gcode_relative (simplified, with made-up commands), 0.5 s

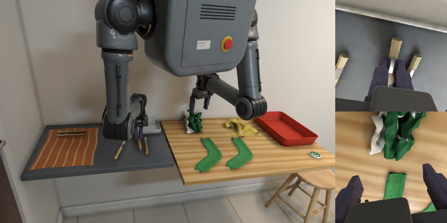R 250 -302 160, 0 0 -100, 0 -100 0, 94. L 312 44 34, 0 0 -100, -32 -95 0, 13. Base. Camera -581 484 687, 74 -51 -45, -54 -84 8

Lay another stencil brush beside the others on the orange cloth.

T2 G91 G1 X39.0 Y69.4 Z22.3 A0.1 B-0.3 C19.6 S7.8
